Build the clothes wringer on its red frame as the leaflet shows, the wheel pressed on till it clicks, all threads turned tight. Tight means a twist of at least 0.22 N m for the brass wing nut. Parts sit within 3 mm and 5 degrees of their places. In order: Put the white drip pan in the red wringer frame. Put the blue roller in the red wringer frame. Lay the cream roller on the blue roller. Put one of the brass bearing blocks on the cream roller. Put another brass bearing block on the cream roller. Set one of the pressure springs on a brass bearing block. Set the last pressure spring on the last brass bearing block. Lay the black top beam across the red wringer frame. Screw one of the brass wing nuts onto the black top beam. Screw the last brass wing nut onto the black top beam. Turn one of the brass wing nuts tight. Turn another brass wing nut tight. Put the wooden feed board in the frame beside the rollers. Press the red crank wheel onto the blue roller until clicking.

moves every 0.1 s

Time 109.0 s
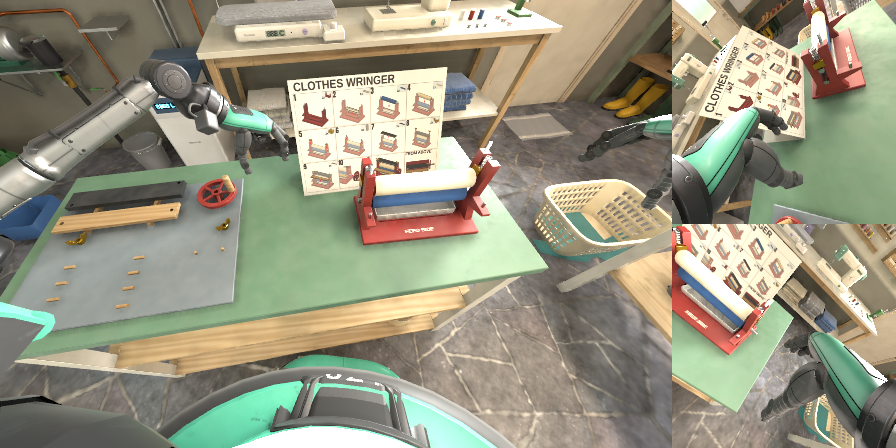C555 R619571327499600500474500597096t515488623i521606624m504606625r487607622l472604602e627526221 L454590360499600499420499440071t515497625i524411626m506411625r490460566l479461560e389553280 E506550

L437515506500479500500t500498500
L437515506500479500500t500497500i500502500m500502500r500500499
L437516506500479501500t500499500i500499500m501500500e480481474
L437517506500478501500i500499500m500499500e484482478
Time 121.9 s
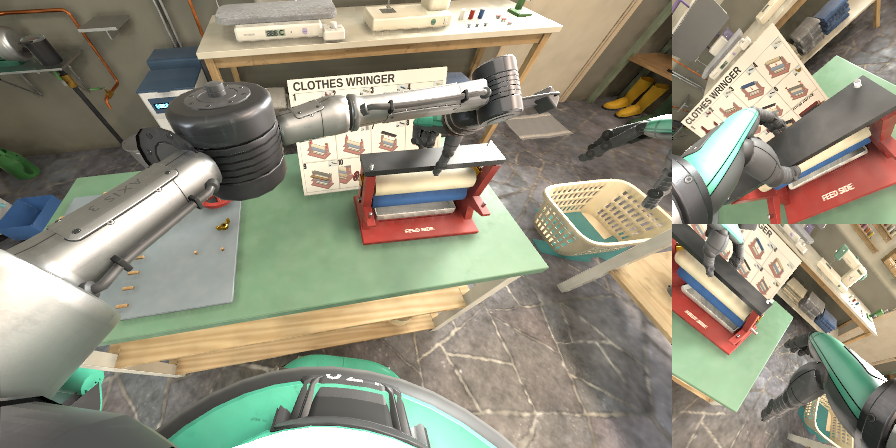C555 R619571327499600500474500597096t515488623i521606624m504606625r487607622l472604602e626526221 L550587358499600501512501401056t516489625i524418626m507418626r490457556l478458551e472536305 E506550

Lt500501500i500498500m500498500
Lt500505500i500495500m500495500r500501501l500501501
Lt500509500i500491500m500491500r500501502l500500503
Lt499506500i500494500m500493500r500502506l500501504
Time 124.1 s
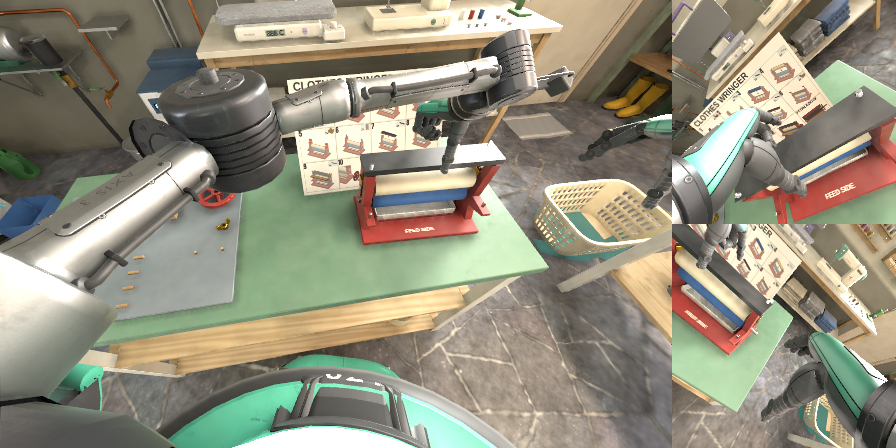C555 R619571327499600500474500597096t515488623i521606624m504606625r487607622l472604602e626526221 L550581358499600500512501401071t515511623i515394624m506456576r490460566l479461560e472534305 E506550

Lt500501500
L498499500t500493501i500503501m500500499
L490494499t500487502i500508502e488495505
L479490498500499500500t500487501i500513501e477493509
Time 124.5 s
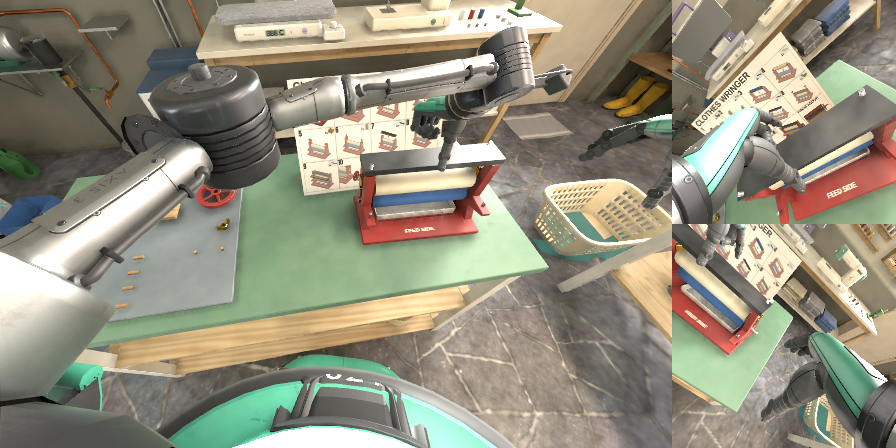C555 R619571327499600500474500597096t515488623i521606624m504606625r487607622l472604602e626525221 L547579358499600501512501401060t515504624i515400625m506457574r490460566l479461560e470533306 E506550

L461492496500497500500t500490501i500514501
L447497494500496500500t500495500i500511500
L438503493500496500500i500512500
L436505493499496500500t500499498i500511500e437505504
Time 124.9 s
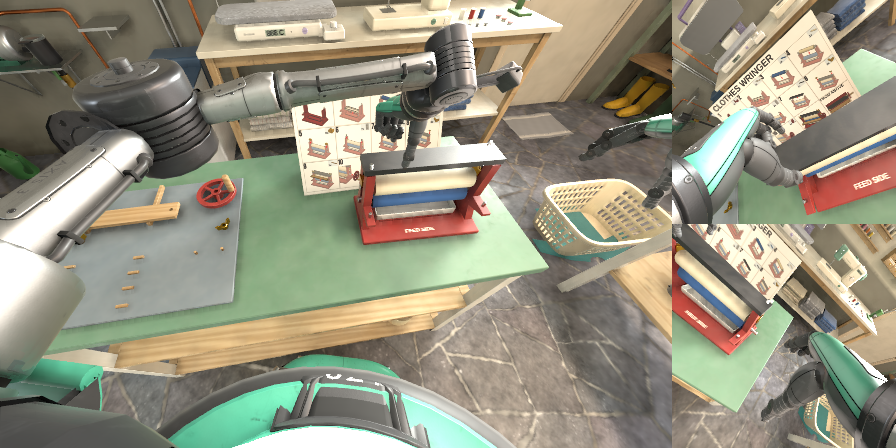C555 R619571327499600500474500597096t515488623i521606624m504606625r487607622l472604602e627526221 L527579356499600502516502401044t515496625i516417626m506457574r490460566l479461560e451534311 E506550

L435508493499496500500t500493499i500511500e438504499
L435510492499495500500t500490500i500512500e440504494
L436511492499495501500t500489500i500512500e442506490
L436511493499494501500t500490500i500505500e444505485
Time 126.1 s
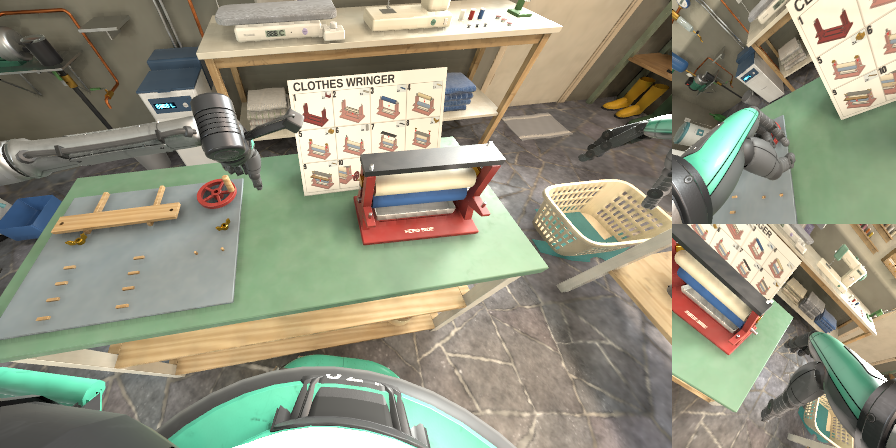C555 R619571327499600500475500597096t515488623i521606624m504606625r487607622l472604602e627525221 L450593346500600501539501408007t516470624i516439624m506456574r490460565l479461559e387536284 E506550

L437514492499493501500
L438513493500493500500
L437513494500493500500
L437513493500494500500
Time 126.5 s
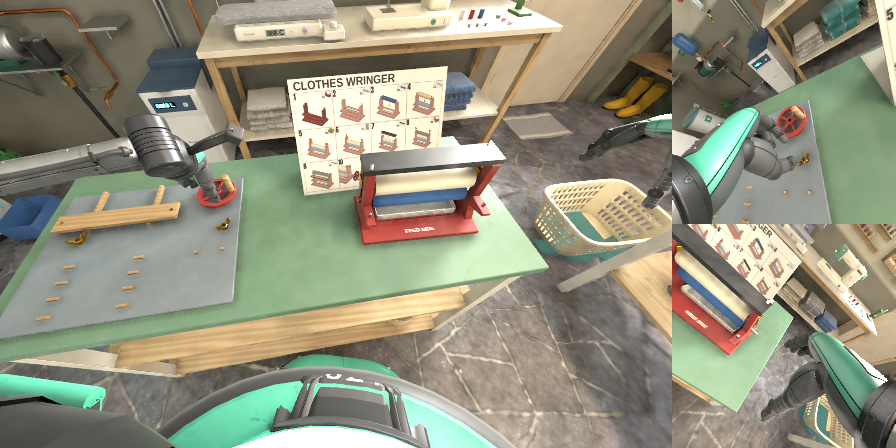C555 R619571327499600500474500597096t515488623i521606624m504606625r487607622l472604602e626526221 L425598343499600500548501412012t515473625i515434625m506456574r490460566l479461560e376534266 E506550

L438513493500494501500
L439513494500494501500
L440514494500494500500
L440514494500494500500
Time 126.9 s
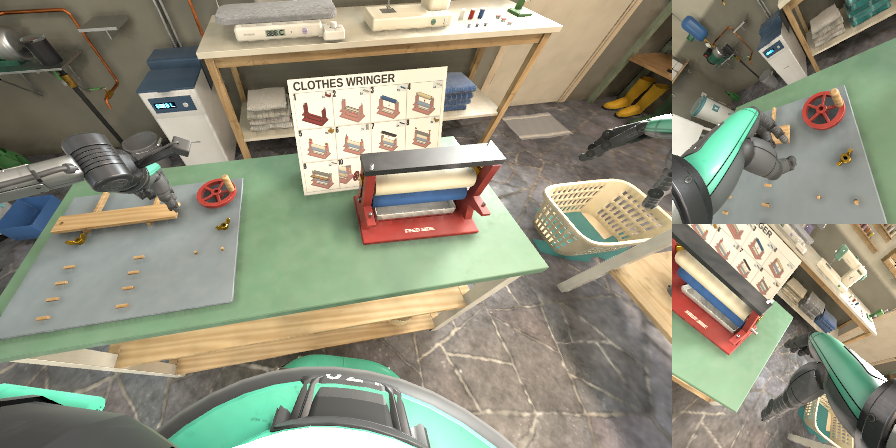C555 R619571327499600500474500597096t515488623i521606624m504606625r487607622l472604602e626526221 L400604340499600500555500416012t515473625i515434625m506456574r490460566l479461560e371531251 E506550

L439514493500494500500
L438513494500494500500
L438513494500494500500
L438513494500494500500
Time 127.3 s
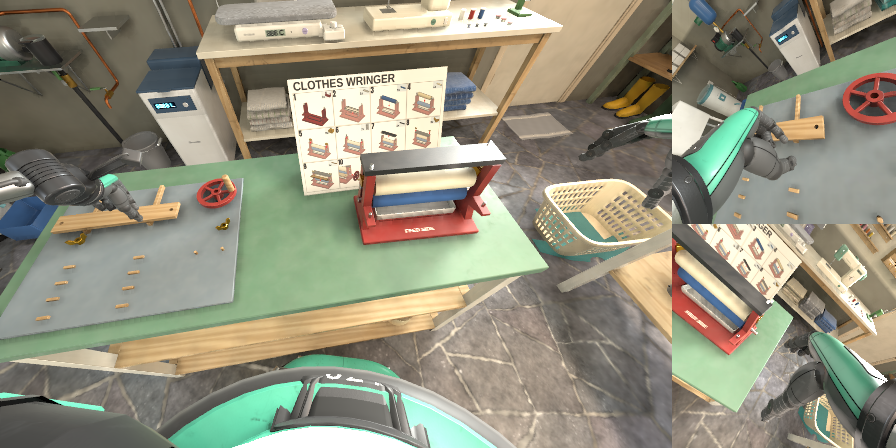C555 R619571327499600500474500597096t515488623i521606624m504606625r487607622l472604602e627526221 L376609338499600499561500421012t515473625i515434625m506456574r490460566l479461560e370528243 E506550

L438513494500495500500e499499490
L437513493501495500500e499502493
L437513493501496500500
L438513493501496500500
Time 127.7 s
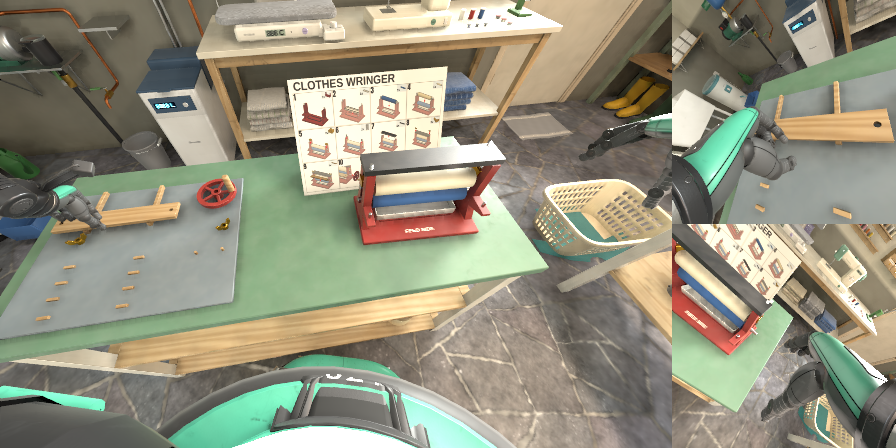C555 R619571327499600500475500597096t515488623i521606624m504606625r487607622l472604602e627526221 L350614335500600499566500425012t515473625i515434625m506456574r490460566l479461560e370528240 E506550

L443513494500496501500
L451510495500497501500
L463507497500498501500
L474505497
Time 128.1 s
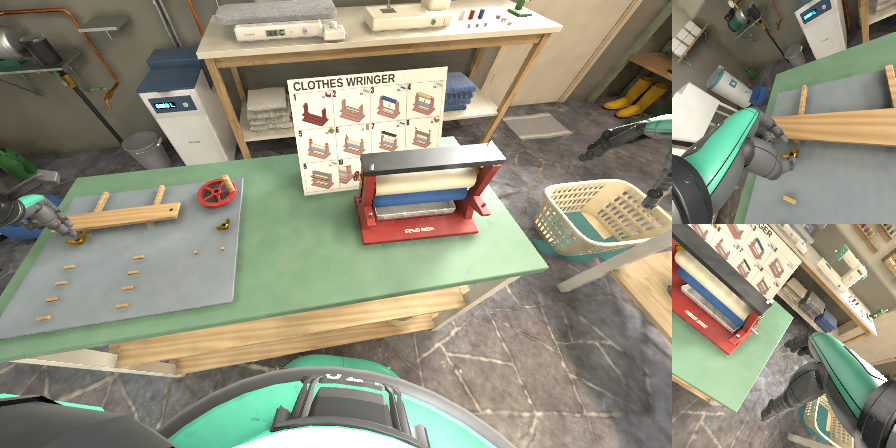C555 R619571327499600500474500597096t515488623i521606624m504606625r487607622l472604602e627526221 L332618333499600499569500428012t515473625i515434625m506456574r490460566l479461560e370529244 E506550

L488502499
L495500499500499500500
hold
L500500500
hold
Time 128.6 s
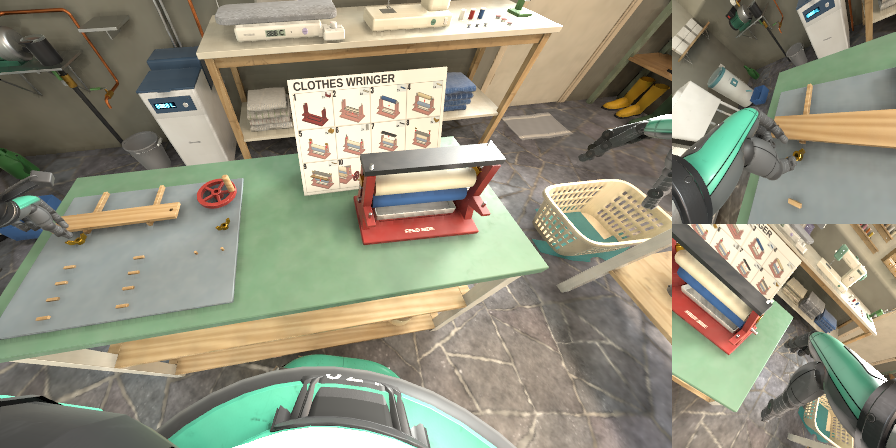C555 R619571327499600500474500597096t515488623i521606624m504606625r487607622l472604602e626526221 L330619333499600499570500428012t515473625i515434625m506456574r490460566l479461560e370529245 E506550

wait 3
L500500500
hold
hold
L499506497500501500500
L497511496500502500500
L497517496500502500500
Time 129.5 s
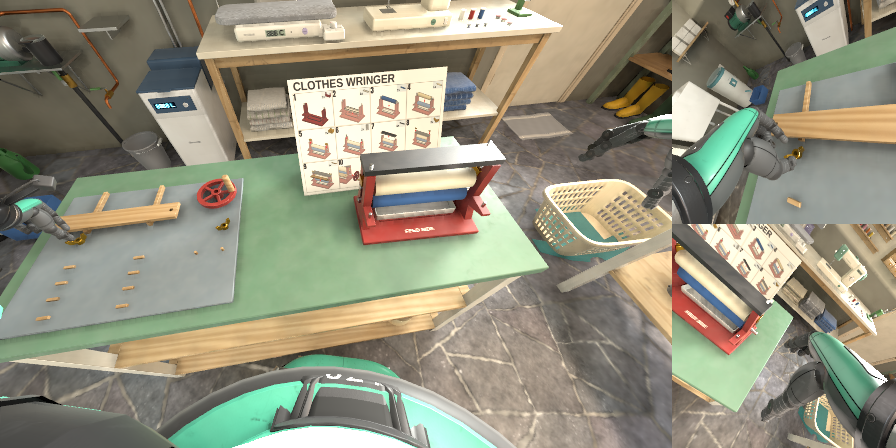C555 R619571327499600500474500597096t515488623i521606624m504606625r487607622l472604602e626526221 L329621332499600499569500427012t515473625i515434625m506456574r490460566l479461560e370530245 E506550

L498517499
L499517499
L500514499t500495499i500502500
L500509500t500493500i500504501
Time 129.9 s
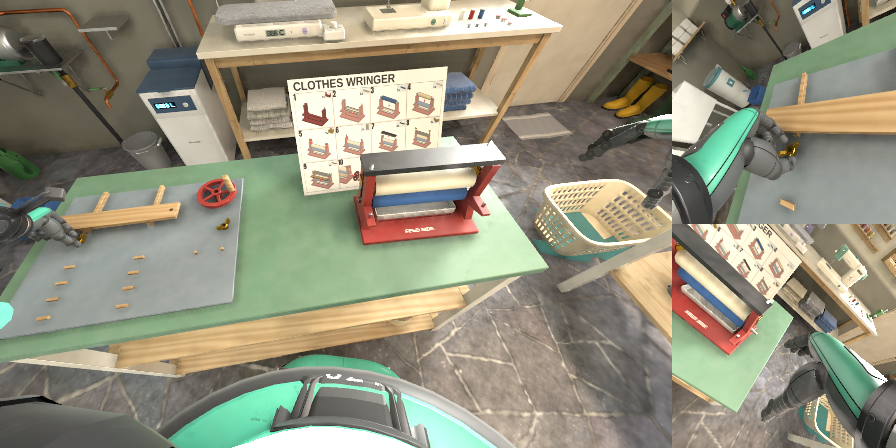C555 R619571327499600500474500597096t515488623i521606624m504606625r487607622l472604602e627526221 L329628331499600499568500426011t515472625i515435625m506456574r490460566l479461560e371532248 E506550

L500504500i500504500
Lt500496500i501505500
Lt500499499
Lt501494498i501508498m500500499r500500499l500499499
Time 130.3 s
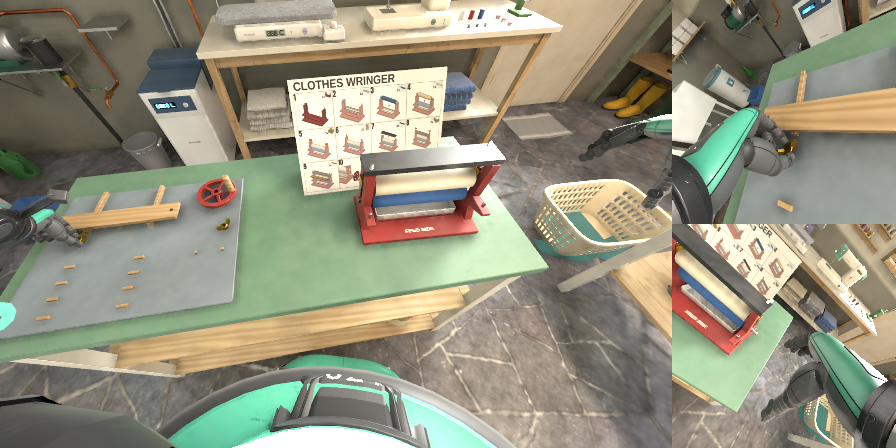C555 R619571327499600500474500597096t515488623i521606624m504606625r487607622l472604602e626526221 L329629331499600499568500427005t515467625i515437626m506456574r490460566l479461560e371532249 E506550

Lt501490496i501512496m500500497r500500497l501500497
Lt502486496i502513496
Lt501489497i502510497m500500497r500500497l501499497
Lt501494499i501506499m500500497r500500497l501500497
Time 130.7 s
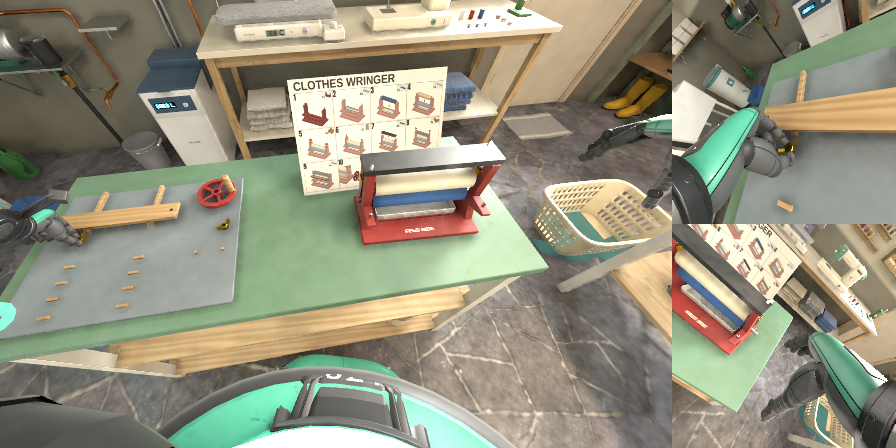C555 R619571327499600500474500597096t515488623i521606624m504606625r487607622l472604602e627526221 L329629331499600499568500427003t515466624i516440625m507456571r490460563l479461557e371532249 E506550

Li501506498m500500497
Lm500500497r500500497l500500498
L500493500m500500497r500499498
L500481500
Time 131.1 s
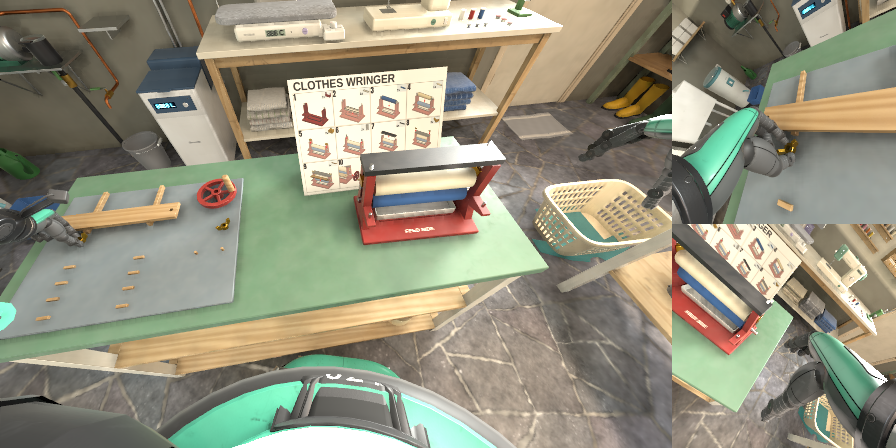C555 R619571327499600500474500597096t515488623i521606624m504606625r487607622l472604602e627526221 L329628331499600499568500427004t515467624i516439625m507456567r490460559l479461554e371532248 E506550

L504468501i500505499m500500498l500499499
L511460501r499499499
L525458502t501493498i501506498l500499499
L540461503500501500500t500492497i501509497m500499499r499499499l500499499e499492477
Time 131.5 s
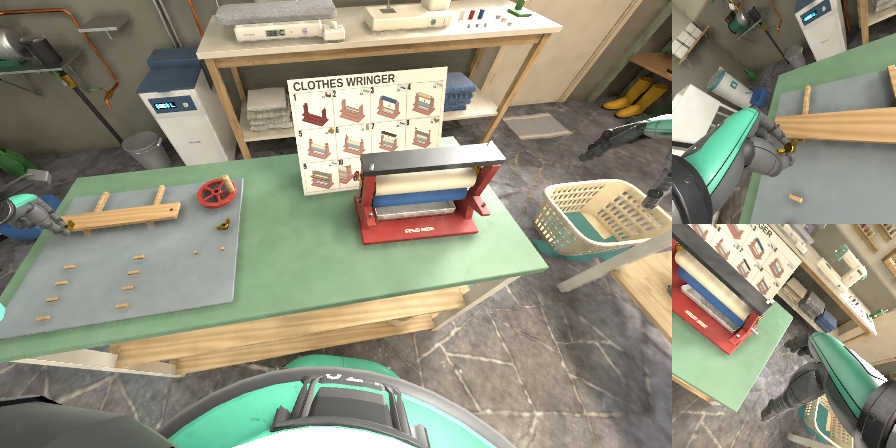C555 R619571327499600500474500597096t515488623i521606624m504606625r487607622l472604602e627526221 L333614332499600499568500427004t515467624i515439626m507456566r490459558l479459553e370527241 E506550

L552466505t501490497i502510497m500499498r500499498l500499499
L557471505500501500500t501489497i502511497l500499499
L560475505t501488496i502512496m500500498r500499498
L561477505499501499500t501487495i502514495l500500499
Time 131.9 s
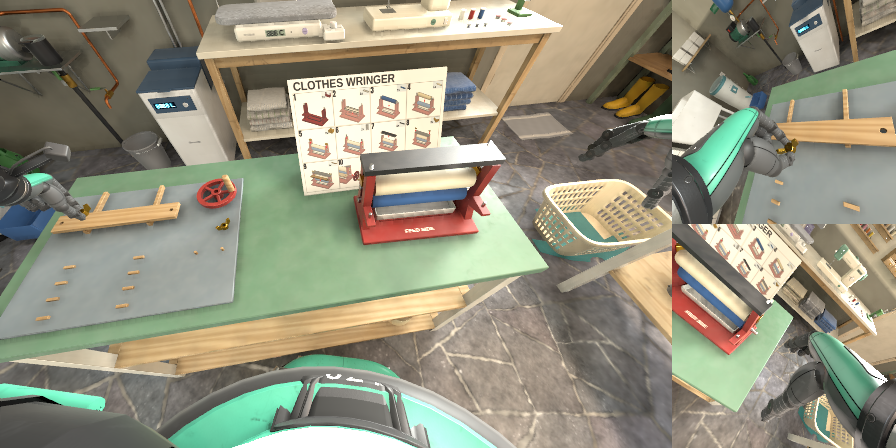C555 R619571327499600500474500597096t515488623i521606624m504606625r487607622l472604602e626526221 L355602334498600500567501426003t515466624i516439625m507455564r490458557l478458552e370525235 E506550

L563479506499502499500
L563481506t501486496
L564483505500502500500
L563484505
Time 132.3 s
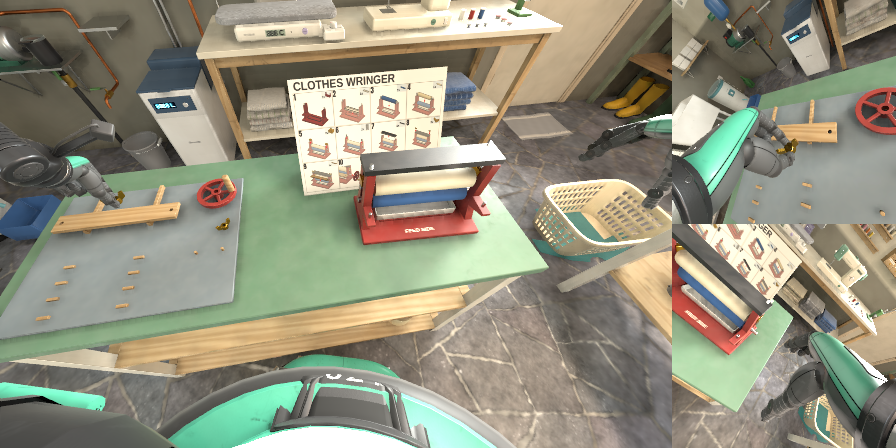C555 R619571327499600500474500597096t515488623i521606624m504606625r487607622l472604602e627526221 L380594336498600500566501425003t515466624i516440625m507455563r490457556l478458551e370526238 E506550

L563484505
L562484505499501499500
L561485505
L561486505
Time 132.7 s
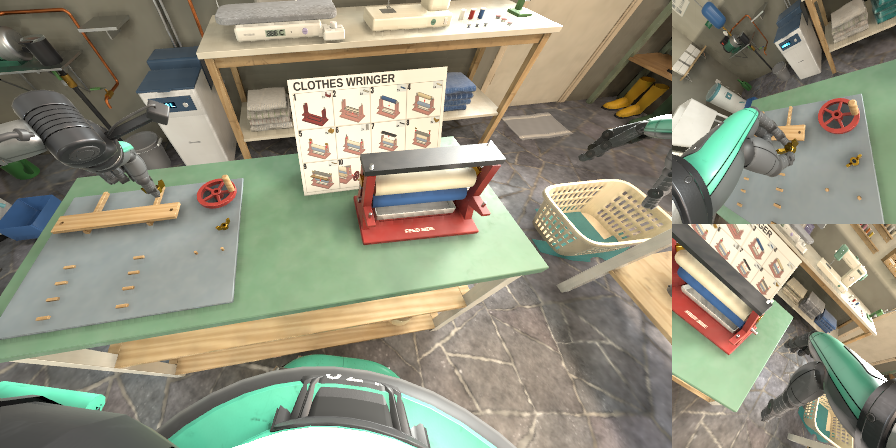C555 R619571327499600500474500597096t515488623i521606624m504606625r487607622l472604602e627526221 L405588338499600500565501424003t515466624i516440625m507455563r490457556l478458551e371529250 E506550

L562486505500501500500
L563487505500502500500e516507549
L563487505
L563487506
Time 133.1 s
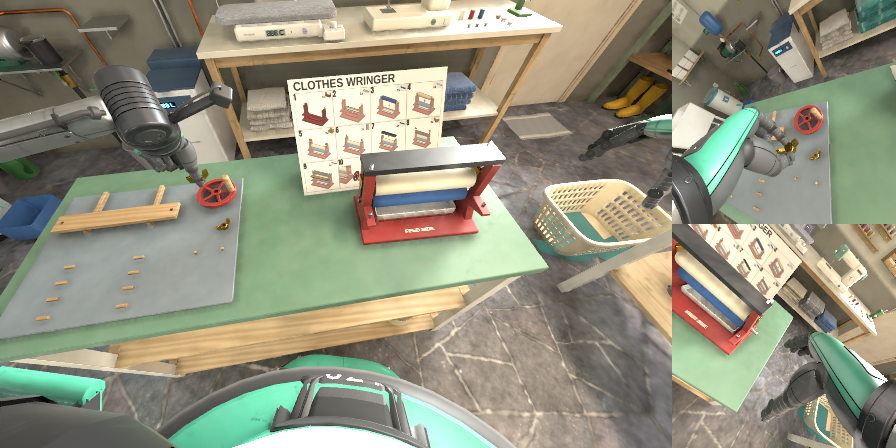C555 R619571327499600500474500597096t515488623i521606624m504606625r487607622l472604602e627526221 L430582341499600500564501423003t515466624i516440625m507455563r490457556l478458551e378532270 E506550

L563488506499501499500
L563488506500502499500
L564488506500502499500
L565488505500502499500e549495545
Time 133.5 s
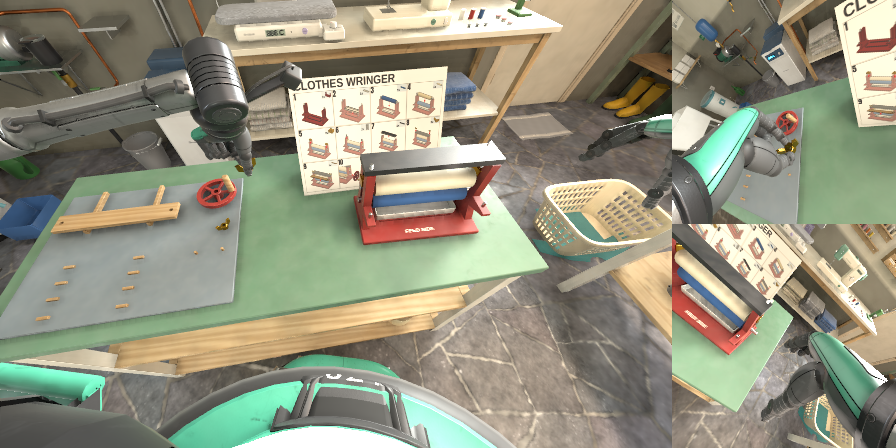C555 R619571327499600500475500597096t515488623i521606624m504606625r487607622l472604602e627526221 L455578343500600500563500422003t515466624i516440625m507455563r490457556l478458551e393535290 E506550

L564489505e551478540
L564489506500502500500e552464534
L564489506e557459528
L564491505e561458521
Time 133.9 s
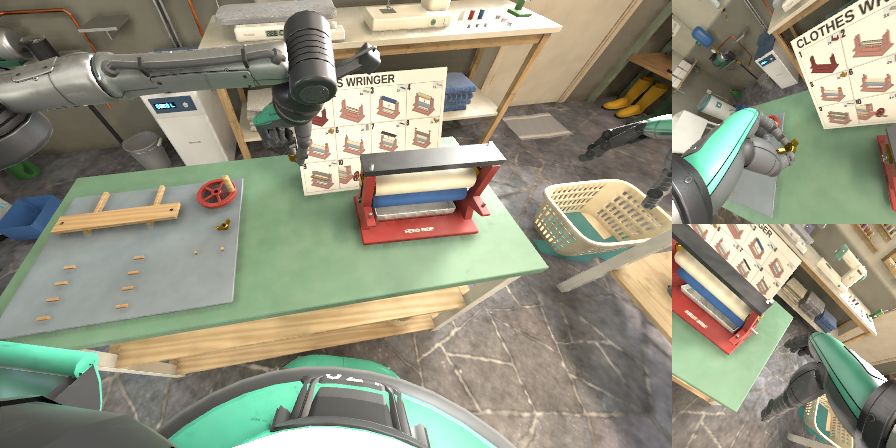C555 R619571327499600500474500597096t515488623i521606624m504606625r487607622l472604602e626526221 L481574346500600500561500421003t515466624i516440625m507455563r490457556l478458551e414524305 E506550

L563492505e561464514
L562494506500501499500e560481510
L557499505e554498507
L548505504e547505504
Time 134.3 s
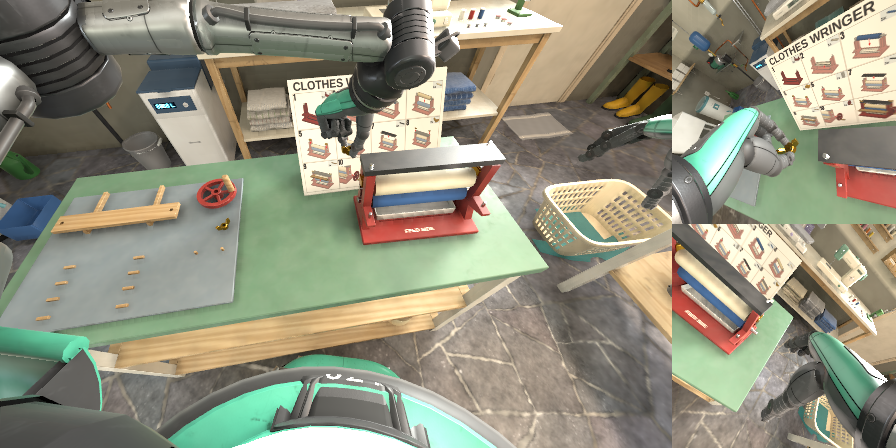C555 R619571327499600500474500597096t515488623i521606624m504606625r487607622l472604602e626526221 L506571348500600499560500420003t515466624i516440625m507455563r490457556l478458551e438515310 E506550

L533510503501501500500
L517515501
L506514500
L501508500t501490497i501509497
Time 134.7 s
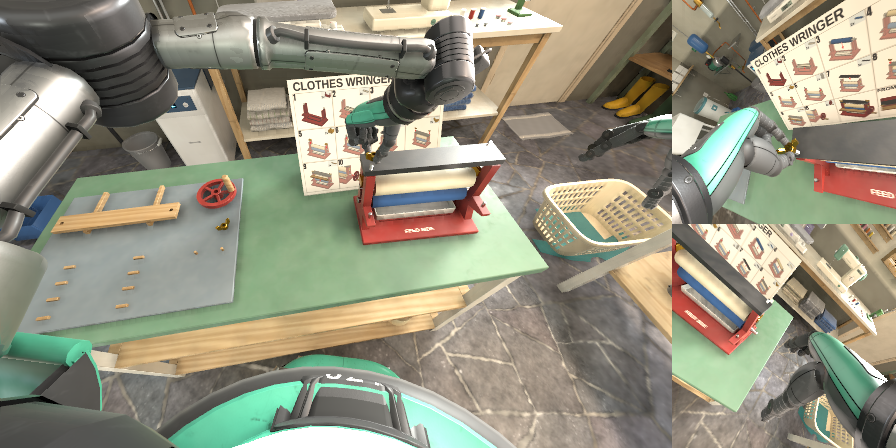C555 R619571327499600500474500597096t515488623i521606624m504606625r487607622l472604602e626526221 L515576349500600500560500420003t515466624i516440625m507455563r490457556l478458551e448517310 E506550

L500502501500500499500t501494498i501505498
Lm500500501r500500501l501500501
hold
Li501507499m500500502
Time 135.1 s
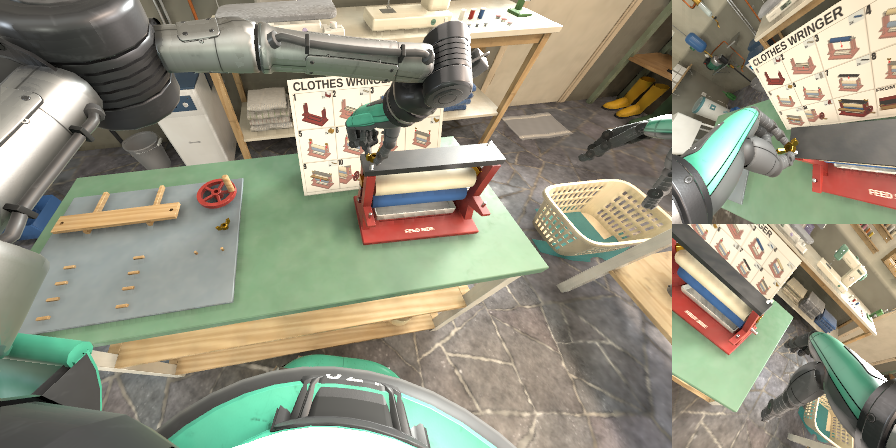C555 R619571327499600500474500597096t515488623i521606624m504606625r487607622l472604602e626526221 L516577349500600500560500420004t515466624i516439625m507455564r490457557l478458552e448518310 E506550

hold
L499499499
hold
L499499500
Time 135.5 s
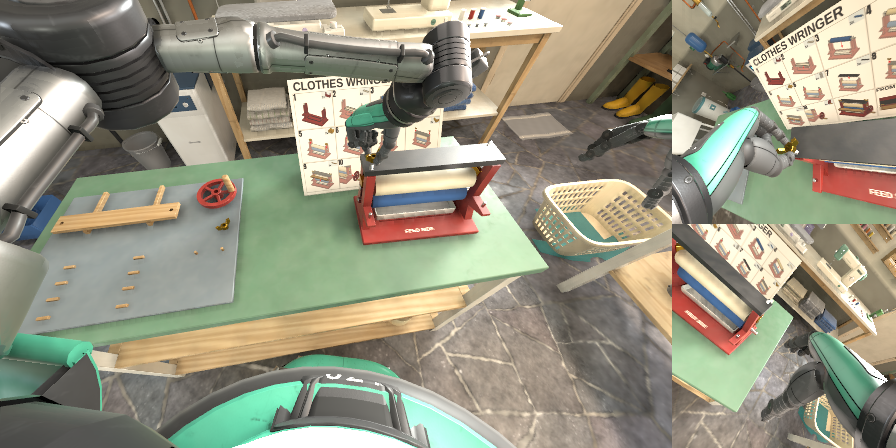C555 R619571327499600500474500597096t515488623i521606624m504606625r487607622l472604602e626526221 L515577349500600500560500420004t515466624i516439626m507455565r490457557l478458552e448518310 E506550

hold
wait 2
L499500500499504500500
L499501500498508500500
L498501500498510500500
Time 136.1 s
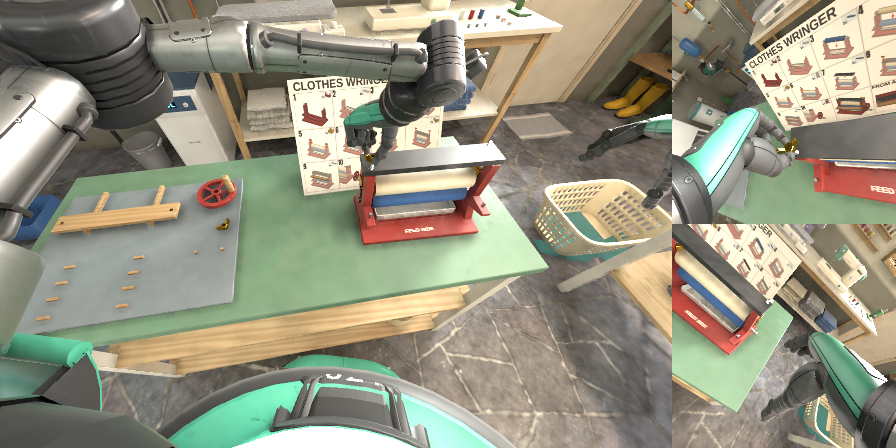C555 R619571327499600500474500597096t515488623i521606624m504606625r487607622l472604602e626526221 L515577349500600498554498416004t515466624i516439626m507455565r490457557l478458552e446518310 E506550

L498502499498509500500
L499504500
L500506500
L500507500
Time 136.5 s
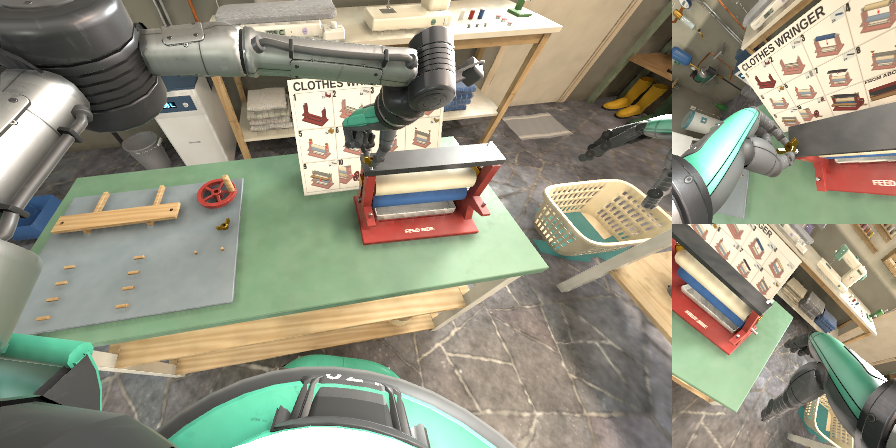C555 R619571327499600500474500597096t515488623i521606624m504606625r487607622l472604602e626526221 L515579349500600497549497413004t515466624i516439626m507455565r490457557l478458552e444519310 E506550

L500507499
L500505499500501500500
L500503500t501495499r500500501
Li501506498
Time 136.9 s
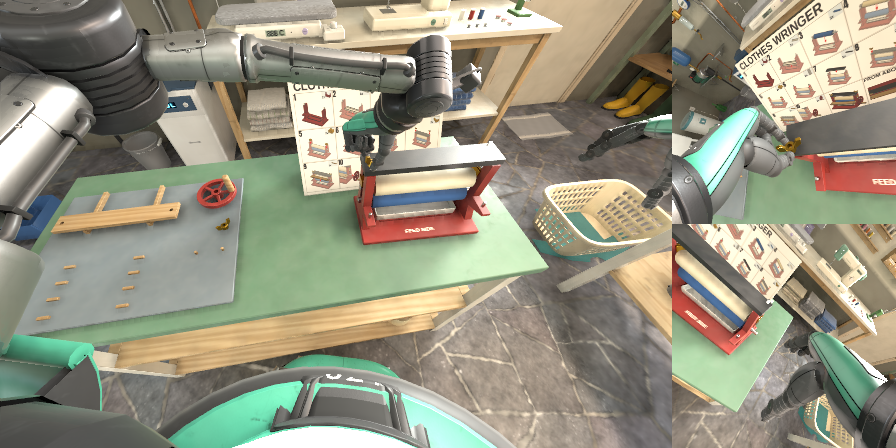C555 R619571327499600500474500597096t515488623i521606624m504606625r487607622l472604602e627526221 L515581349500600497548497412003t515466624i516440626m507455565r490457557l478458552e444519311 E506550

hold
Lt501493498i501506498
L500500500500507500500t501494498i500505498
L500500501500520500500t502492498i501506498e483495499
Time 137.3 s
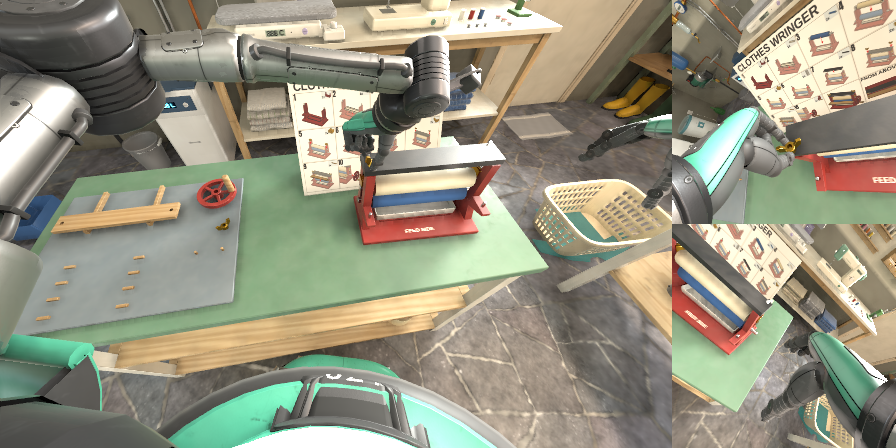C555 R619571327499600500474500597096t515488623i521606624m504606625r487607622l472604602e626526221 L515581349500600497543497410003t515466624i516440625m507455565r490457558l478458552e443519311 E506550

L500500501500535499500t502494499i501505499m500500499r500500499
L500500502500546499500e461498496
L500501502500553499500t502492498i501506498
L501501501500558499500t502491497i501508497e456503491
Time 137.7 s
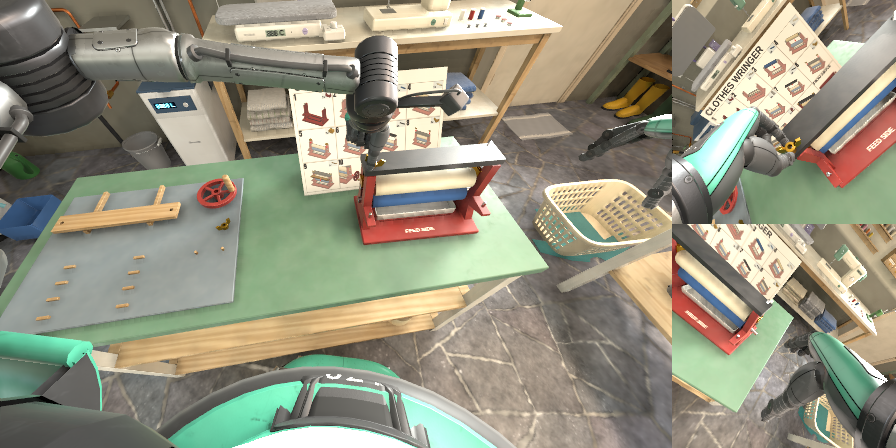C555 R619570327499600500474500597096t515488623i521606624m504606625r487607622l472604602e627526221 L515581349498600497479497402003t515466624i516441625m507455564r490457557l478458552e430519309 E506550

L501501501500558499500t502489496i501509497r500500499l500500499
L502499500500554499500t502487496i502510497m500500499e476502493
L503499500500550499500t501487496i502512496
L503499500500548498500t501487496i502513496
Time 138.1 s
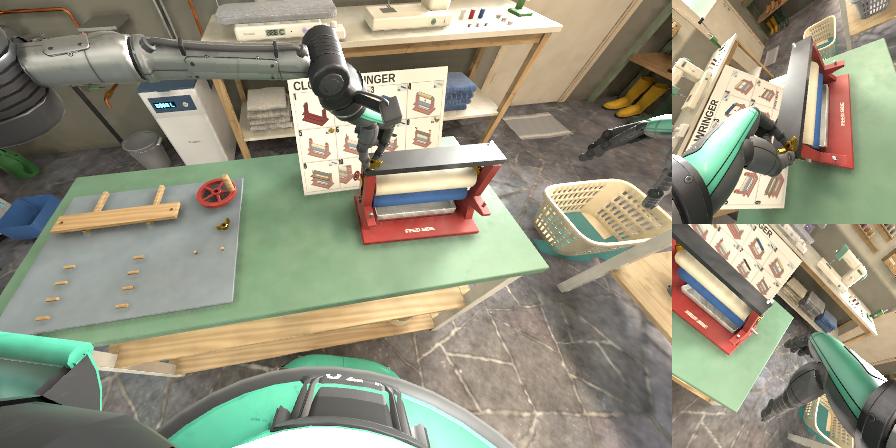C555 R619571327499600500474500597096t515488623i521606624m504606625r487607622l472604602e627525221 L515581350497600499419497441002t516465624i516440625m507455563r490458556l478459551e419520306 E506550

L503499499500548498500
L502499499501545499500r500499499e508519504
L502499498501540499500t501486495
L501499498500528499500
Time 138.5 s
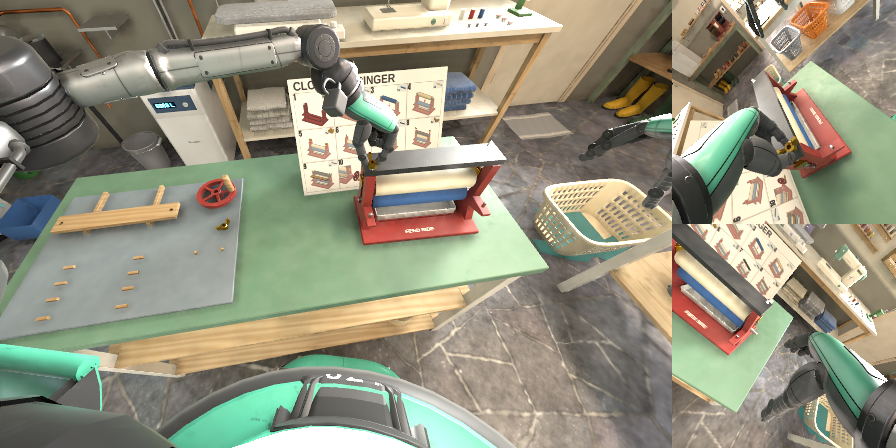C555 R619571327499600500475500597096t515488623i521606624m504606625r487607622l472604602e627526221 L515581350498600501400498495002t516466624i516441625m507455563r490457556l478458551e420528307 E506550

hold
L500499498500504500500
hold
hold
L500499498500500501500t501491497i502508497
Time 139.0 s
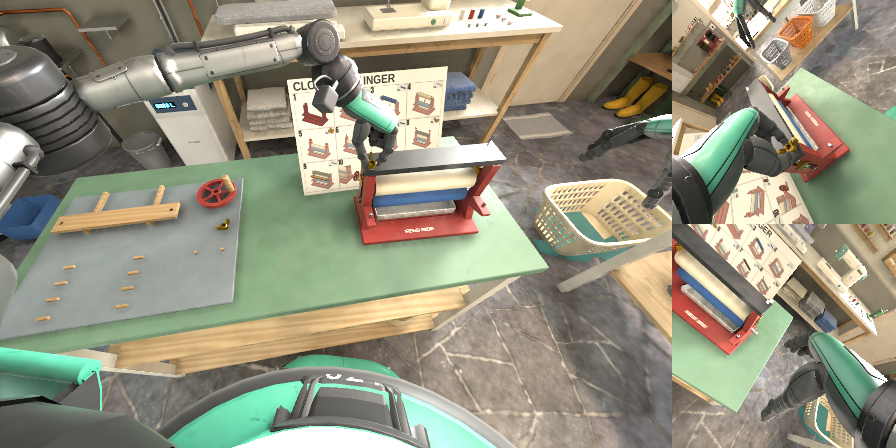C555 R619571327499600500474500597096t515488623i521606624m504606625r487607622l472604602e627526221 L515581350499600501400499502002t516465624i516441625m507455563r490457556l478458551e422530308 E506550

L500498498t500498499i500502499
Lt500501500i500499500
Lt500501500i500499500
Lt501501500i500498500
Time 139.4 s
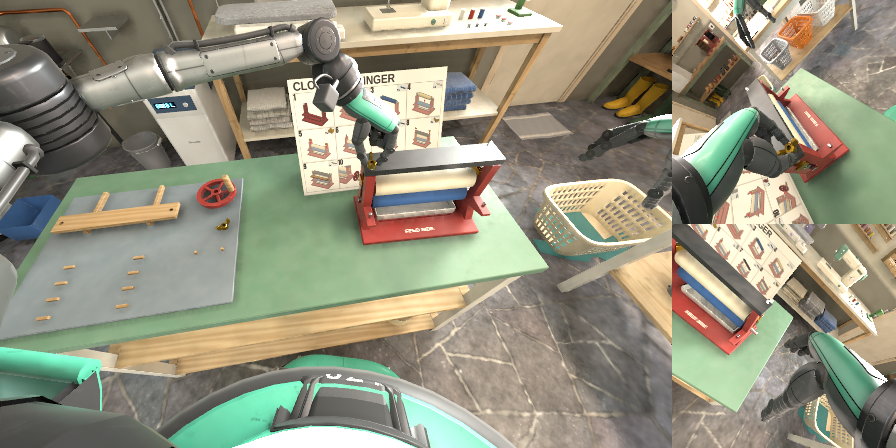C555 R619571327499600500474500597096t515488623i521606624m504606625r487607622l472604602e626526221 L516581350499600501400499502006t515468624i516439626m507455563r490457556l478458551e422530308 E506550

Lt501502500i500498500
Lt500506500i499494500m500500502r500501502l500501501
Lt500506500m500501505r500504504l501503503
Lt500504500m500501504r500501505l501502505
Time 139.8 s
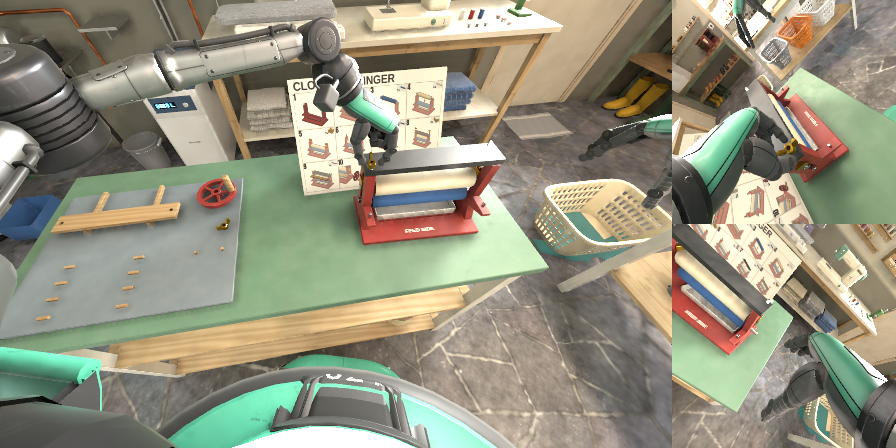C555 R619571327499600500474500597096t515488623i521606624m504606625r487607622l472604602e626526221 L515581350498600501400498502014t515473624i515433626m507456566r490459559l478461553e422530308 E506550

Lt500501500i500499500m499501506r500501503
L500493500m499499504r500499505l500500502
L499480499m499499504l500500502
L499472499m500500502
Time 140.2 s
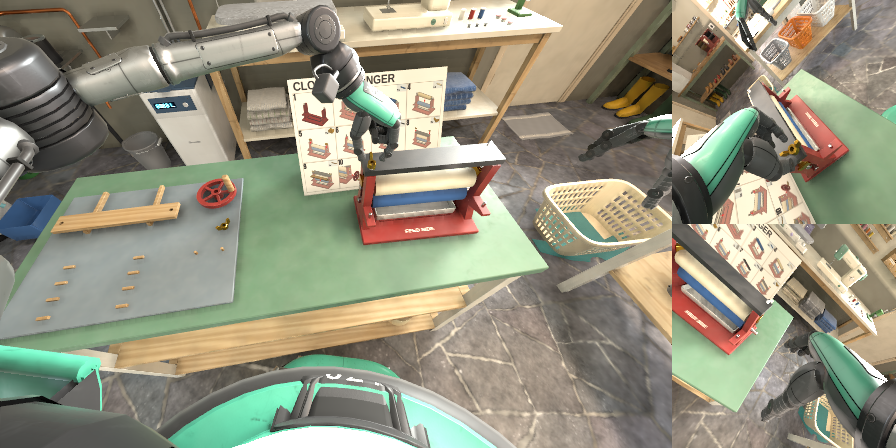C555 R619571327499600500474500597096t515488623i521606624m504606625r487607622l472604602e626526221 L515576350498600501400498502015t515474624i515432626m506456571r490459564l478461557e422528308 E506550

L499472500m500500502r500500502l500500502e499486499
L500480499m500500502
Lm500500502r500501501l500500502
Lr500501501
